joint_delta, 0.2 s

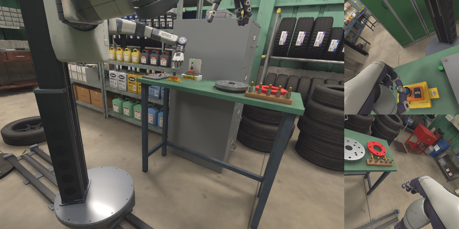R joints 91 56 -56 105 72 -97 42, 556 -285 1214, 0 0 -100, 100 0 0, 96, tips 15 -12 123, 21 106 124, 4 106 125, -13 107 122, -28 104 102. L joints 91 52 -107 70 133 -83 -105, 540 323 943, 0 0 -100, 41 91 0, 3, tips 18 -34 106, 18 -58 108, 7 -45 63, -10 -43 56, -22 -42 51. Torso joints 718. Base. Camera 230 -903 1129, 22 90 -38, 97 -22 5

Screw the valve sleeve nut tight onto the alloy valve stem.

R501500501500501499500500 L498408491420440334248497t500495498i501507497m500501500r500500500l500500500
